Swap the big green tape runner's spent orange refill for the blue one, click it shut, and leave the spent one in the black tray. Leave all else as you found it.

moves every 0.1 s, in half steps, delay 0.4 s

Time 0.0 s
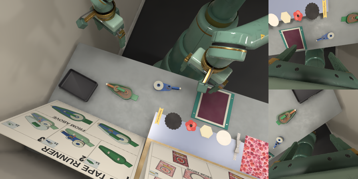C573 R480649349500600500426500568110e491561412 L556645302499600500426500567110e623584332

hold
Re507508503
Re521522506
Re532530508
R502498501e538532507 L502498501
Re537532505
R501500498e540532501
Re542532498
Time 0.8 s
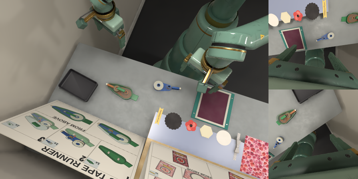C573 R480649349500600500426500568110e493563413 L556645302499600500426500567110e623584332

R500500500e535524498
Re518512499
hold
hold
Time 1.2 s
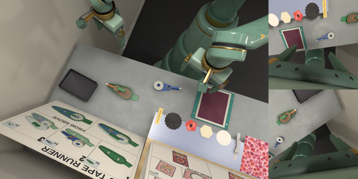C573 R480649348500600500426500568110e501569414 L557645303499600500426500567110e623584332

hold
Le505500484
Le514500467
Le514498467
hold
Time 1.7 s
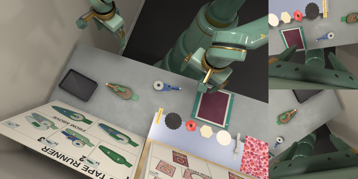C573 R480649349500600500426500568110e505573413 L557645303499600500426500567110e623584332

hold
hold
B500499502
B500492512
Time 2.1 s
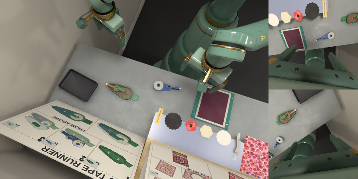C573 R480649349500600500426500568110e505573413 L557645302500600500426500567110e625584328

B501481529
B502471546
B503466555
B503465555
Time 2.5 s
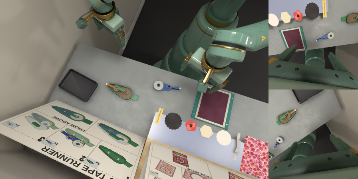C573 R480649348500600500426500567110e505573413 L557645303499600500426500567110e625584327

B502470546
B501481530
hold
hold
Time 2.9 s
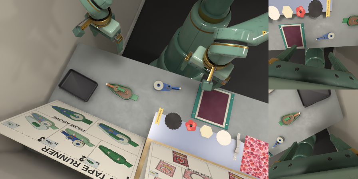C573 R476649342499600500419500558110e493573409 L558645305499600500418500558110e623584338

hold
hold
hold
hold
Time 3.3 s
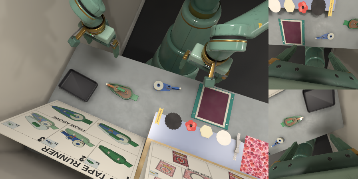C573 R473649336500600500414500550110e484573404 L557645307500600500413500550110e620584346

hold
hold
R511496478500498500490 L487502497497510505492
R520494455500496500478 L471504493494520512478
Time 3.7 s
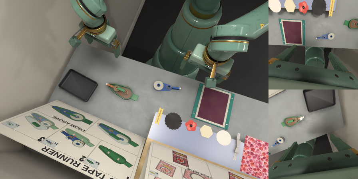C573 R474649336500600500414500551110e485573405 L558645307499600500413500550110e620584346

R526492440500496500500 L456504487491528518500
R528492436500496500488 L448504483489532522486
R531492436500496500500 L446506484489536524500
R529490438500496500488 L445504486489538524487
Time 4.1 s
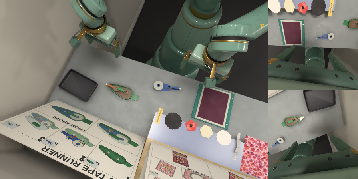C573 R474649335500600500413500550099e485573403 L557645307498600499415499552102e620584345

R528490436500496500500 L444504488489538524500
R527490437498494501492 L443504487489536524486
R524492444 L443504487487536526500
R522492454500496500500 L443504487487538526486
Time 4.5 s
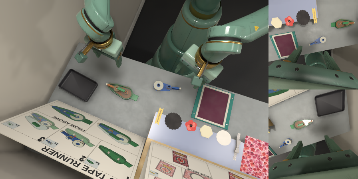C573 R480647322500600500412500547076e490571390 L547646304483598494429492570074e621583339

R514494473 L443504490489538524500
L443502490489538524486
L443502490489538524500
L444502491489538524489
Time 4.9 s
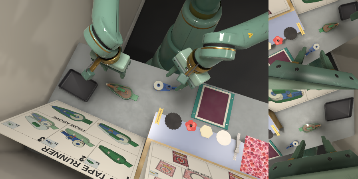C573 R486646309500600500410499544056e495566376 L535648301465593493453489587047e619581333

L446502490489536524500
L448500490489534524494
L460500491489528519500
L471498495493520513500
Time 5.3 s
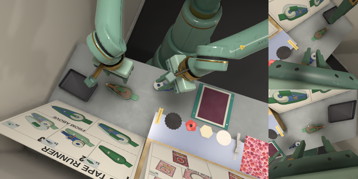C573 R488645305500600500410500543056e498564372 L523649299448585497481491598019e614577327

L483498498496510508500
hold
hold
hold
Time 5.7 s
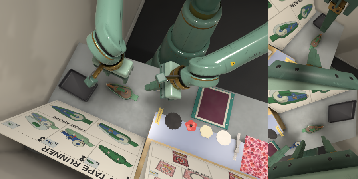C573 R487645305500600500410500543056e497564372 L512649297436576505506498600000e605573323

hold
Le506506495
Le513514494
Re490522510 Le516522495
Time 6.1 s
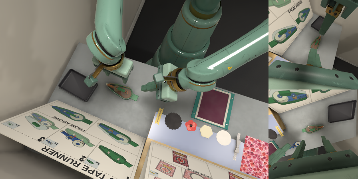C573 R487645305500600500410500543056e497564372 L510649296433574507510500599000e602572322

R500498500e489526512 L501498502e519526495
Re492532512 Le522530492
Re492536512 Le522534492
Re489540512 L500498500e521538491
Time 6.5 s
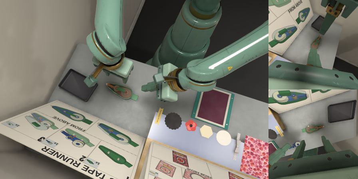C573 R487645305500600500410500544056e497565373 L510649296433574507510500599000e603573322

Re489542512 Le521542491
Re489544509 Le521542491
Re491544508 Le518542491
R500498500e492542506 Le517542489
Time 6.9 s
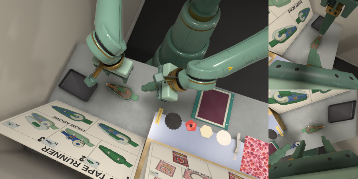C573 R487645305500600500410500543056e495572375 L510649296433574507510500599000e608579320

Re493542503 Le514540489
Re494542502 Le512540490
Re493540501 Le510540490
Re493540501 Le508538488
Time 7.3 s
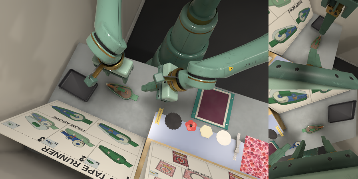C573 R487645305500600500410500544056e493581377 L510649296433574507510500600000e612588318

Re494536499 L498500501e507536489
R500500500e496532498 Le504532492
Re496526498 Le504526492
R501502502e496522498 Le502520493
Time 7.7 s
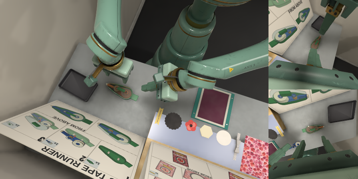C573 R487645305500600500410500544056e491590378 L510649296433574507510500600000e615597316

Re497516500 Le501516494
hold
hold
R500500500
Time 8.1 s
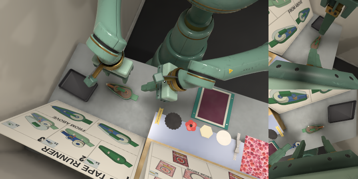C573 R487645305500600500410500544056e490597377 L510649296433574507510500600000e616604314

L501502502
hold
hold
hold
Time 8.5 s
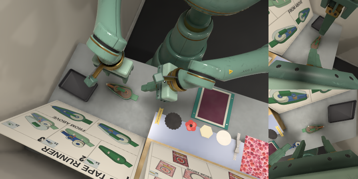C573 R487645305500600500410500544056e490599377 L510649296433574507510500600000e617606314

R501504502e498510501 L500504500e499506496
R501514502e496520501 L500514500e501516492
R500530500e496532501 L501530502e501528489
R500544500e496540501 L500542500e501534489
R500554500e496544501 L500554500e501540492
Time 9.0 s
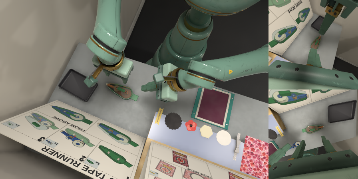C573 R487645305500600500410500544056e490599377 L510649296433574507510500599000e617606314

R500552500e494544502 L500552500e499542493
R500544500e493544501 L501544502e501540492
R500542500e493544501 L501542502e501540492
R500540500e493542501 L500540500e501542492
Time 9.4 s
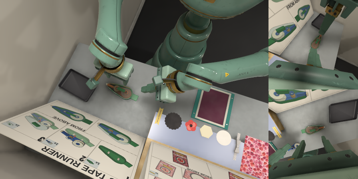C573 R488651305500600500410500544056e489605377 L510655297433574507510500599000e617611312

R501542502e493542501 L500542500e499542493
R500540503e490542500 L500540500e501540492
R500538500e487540500 L501540502e502540490
R500532500e486538499 L501532502e503538487
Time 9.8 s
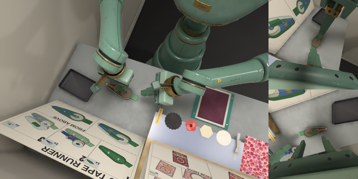C573 R487662305500600500410500544056e488614377 L510666296433574507510500599000e618620310

R500520500e484526500 L500518500e503528487
Re487510500
hold
hold
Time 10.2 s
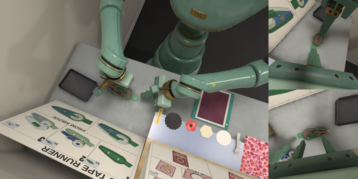C573 R487670305500600500410500544056e486623377 L510675297433574507510500599000e618628308

R501500502
hold
L494506502
L481514505
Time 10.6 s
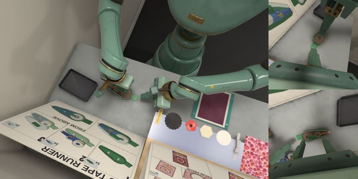C573 R487673305500600500410500544056e483626377 L510677296433574507510500599000e618632307

R501506502500500500497 L469522507
R503520500 L465526505
R503530500 L474528503
R503532500499500498497 L487528503500500500500
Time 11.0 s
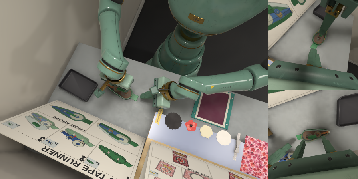C573 R487673305500600500410500544056e483626377 L510677297433574507510500599000e618632307

R503528500499500498494 L497526503
R501526502 L500526500
R501520502 L501522502
R500512500 L503522500500500497500
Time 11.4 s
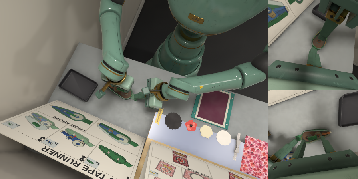C573 R488676305500600500410500544053e484627377 L503683298433574507510500599000e611632309

hold
hold
R497502500500500500460
R497502500500500500460
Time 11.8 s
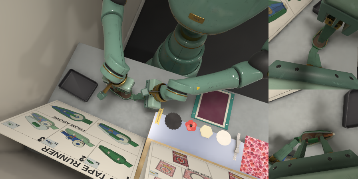C573 R488682305500600500410500544047e486628377 L502685298432573507510500599000e609633310

R499502498500500500460
R499500498500500500490
R499500498500500500490
R499496498500500500490
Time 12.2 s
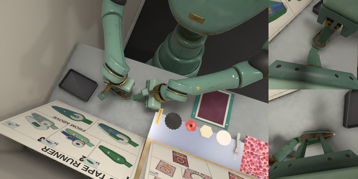C573 R488682305500600500410500544042e486628378 L502685298432573507510500599000e609633310

R499492498
R499488498
R499484498
R499474498
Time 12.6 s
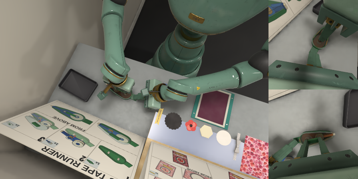C573 R488682305500600500410500544033e486628378 L502685298432573507510500599000e609633310

R502472512
R506484533
R511496552
R513504564
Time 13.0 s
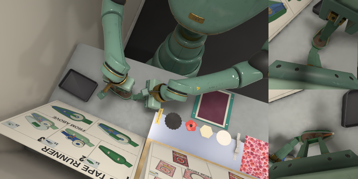C573 R488680305500600500410500544033e485628378 L502686298432573507510500599000e609633310

R513508564
R511508555
R507506538
R504504517
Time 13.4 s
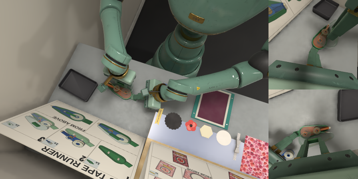C573 R490676312500600499410500544033e483629383 L502686298432573507510500599000e609633310

hold
R499500498
hold
R499508498 L503516500
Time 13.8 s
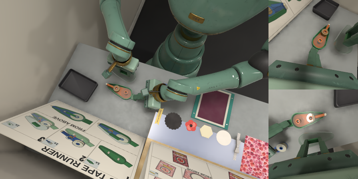C573 R492677323500600499410500544033e480632394 L502686298432573507510500599000e609633310

R499526498 L503502500
R499538498 L507486502
R500538500 L518470503
R501528502500500500517 L538454508
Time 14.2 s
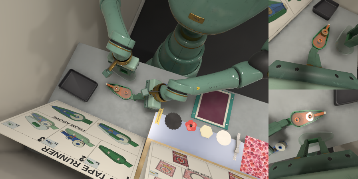C573 R493677324500600500410500544033e480632394 L502685298432573507510500599000e609633310

R503514503 L563444511
L580440507500500500510
L590446497500500500509
R500494500 L593458481500502500510
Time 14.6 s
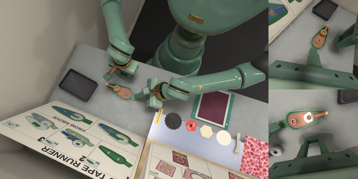C573 R492684323500600500410500544035e482634395 L505681298434574507510500599000e611633309

R500476500 L598472465
R499464496500502500500 L600482455502502499513
R494464489500506500500 L602484451
R487474477500514500500 L590486456501500502506
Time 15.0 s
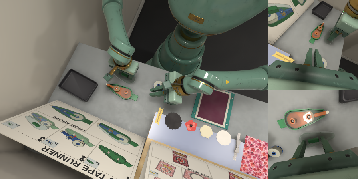C573 R492685324500600500410500544050e482634395 L522670298433574506510500600010e628632305

R477486462500524500500 L570488466
R472494453500530500500 L544492478
R470498450500532500500e515490455 L520496489
R472498453500530500500
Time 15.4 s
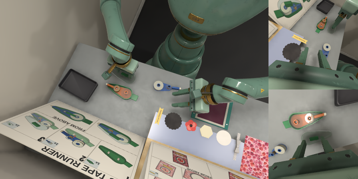C573 R491679322500600500411500546050e481633394 L543666289434575507510500599040e648624301

R477498462498524501500
R484498474498538501500
R493498488498572501500
R497500497500600500500
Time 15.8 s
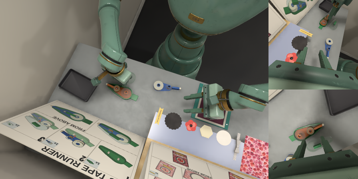C573 R486678312501600501423500564050e482630385 L550665285433574507510500599040e657619301

R500500500500610500500
R501500502500612500500
R501498502501610502500
R501500502501590502500
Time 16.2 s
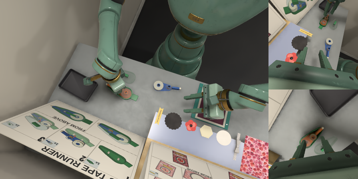C573 R483677307500600500455500589050e484628380 L550665285433574507510500599040e657619301

R500500500500548500500
R500500500500514500500
hold
hold
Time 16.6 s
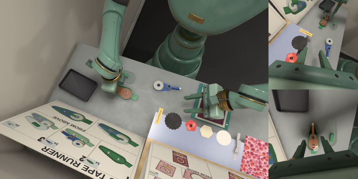C573 R483677308500600500532500595050e488631379 L550665285433574507510500599040e657619301

R500516500498498501495
R500532500498498501491
R501536502
R501530502
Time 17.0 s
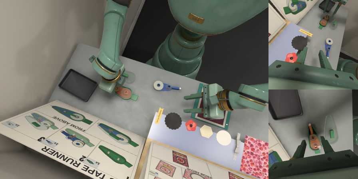C573 R483677308500600500544500590050e490631379 L550665285433574507510500599040e657619301

R500518500
hold
hold
R501500502500500500460
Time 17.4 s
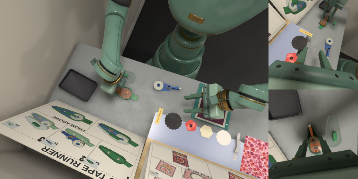C573 R483683307500600500544500590041e490632380 L550665285433574507510500599040e657619301

hold
hold
hold
R500496500
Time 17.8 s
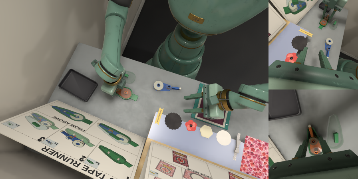C573 R483685307500600500543500590041e490632380 L550665285433574507510500599040e657619301

R500480500
R500460500
R497452503
R491454502
R467470504502502499500
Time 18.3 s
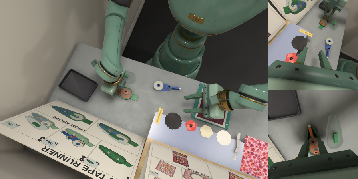C573 R483685308500600500544500590028e490632380 L550665285433574507510500599040e657619301

R439486508
R418500510500504500500 L500500500
R405506510
R401506511498504501500
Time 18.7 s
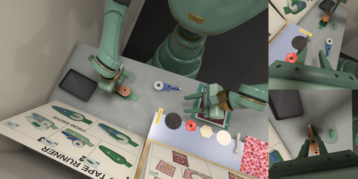C573 R482675308500600500543500590028e490631379 L550665285433574507510500599040e657619301

R400506514498504501500
R400506514498504501500
R406504511498504501500
R425502509
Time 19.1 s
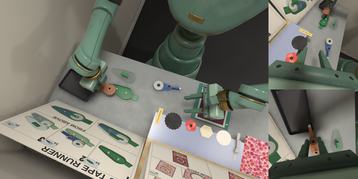C573 R464676310501600500546499589028e483628379 L550665285433574507510500599040e657619301

R448502506500502503500
R473502504
R491500502
R500498500500500500500
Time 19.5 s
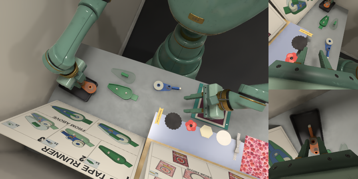C573 R444677312501600500549500587028e476621378 L550665285433574507510500599040e657619301

hold
hold
R498516501
R498532501500502500500
R497538500
